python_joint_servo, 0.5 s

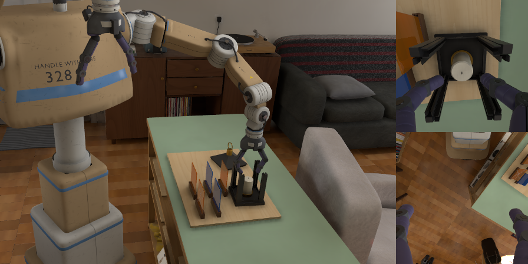R joints 150 -12 -118 67 -85 69 66, 344 -51 607, 0 0 -100, 0 100 0, 126, tips 0 -74 146, 0 74 147. L joints 73 51 -110 58 -55 7 -22, 392 509 133, 1 0 -100, 56 83 1, 50, tips 0 33 146, 0 -33 147. Torso joints 642. Base. Camera 1147 -553 939, -62 64 -46, 69 72 6
right.servo_j([2.614, -0.205, -2.060, 1.175, -1.479, 1.196, 1.154])
right.gripper.move(0.126)
right.move_thumb(0.000, -0.074, 0.146)
right.move_index(0.000, 0.074, 0.147)
left.servo_j([1.279, 0.890, -1.915, 1.019, -0.968, 0.119, -0.391])
left.gripper.move(0.050)
left.move_thumb(0.000, 0.033, 0.146)
left.move_index(0.000, -0.033, 0.147)
torso.move(0.642)
base.move(0.000, 0.000, 0.000)

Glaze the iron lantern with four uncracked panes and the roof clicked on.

right.servo_j([2.612, -0.205, -2.059, 1.173, -1.482, 1.193, 1.152])
left.servo_j([1.435, 1.252, -1.902, 1.642, -1.045, -0.063, -0.178])
left.gripper.move(0.034)
left.move_thumb(0.000, 0.022, 0.146)
left.move_index(0.000, -0.021, 0.147)
